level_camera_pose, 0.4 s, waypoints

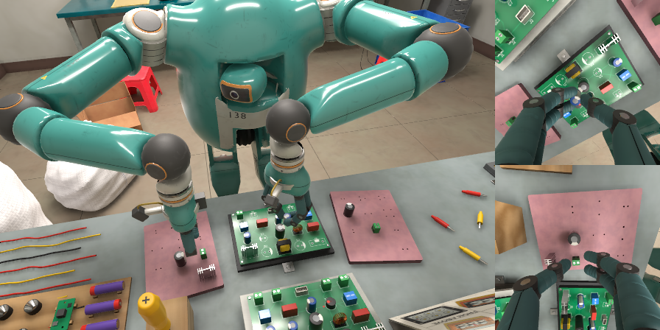R -139 517 342, -2 100 2, -27 -3 96, 18, tips 0 -18 145, 12 18 147, -12 17 147. L 62 500 390, 3 100 -2, -86 4 51, 3, tips 0 11 145, 12 -8 146, -12 -10 146. Base. Camera 594, -3 67 74, 100 4 0
R465629336498600502473497596018t500500500i500500500m500500500 L516625347503600498414504551003t500500500i500500500m500500500 B500500500

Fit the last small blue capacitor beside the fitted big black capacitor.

R458631332499600501472499596018t500501500i500499500 L503632347503600496435505576000t500485493i500509496m500512495
